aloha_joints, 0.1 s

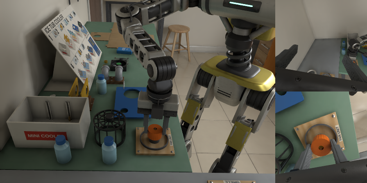R joints 75 15 -92 81 -103 82 -151, 462 -29 52, 0 0 -100, -61 79 0, 44. L joints 11 71 55 142 -81 79 0, 324 273 480, 86 -41 -29, -50 -75 -43, 110. Torso joints 428. Base. Camera 882 278 518, -62 -57 -54, -69 72 4
[0.189, 1.240, 0.962, 2.474, -1.415, 1.381, -0.006, 1.00, 1.316, 0.267, -1.614, 1.412, -1.798, 1.428, -2.635, 0.40, 0.428, 0.000, 0.000, 0.000]

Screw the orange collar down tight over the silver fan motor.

[0.189, 1.239, 0.962, 2.474, -1.414, 1.381, -0.006, 1.00, 1.296, 0.269, -1.586, 1.413, -1.818, 1.446, -2.186, 0.35, 0.428, 0.000, 0.000, 0.000]
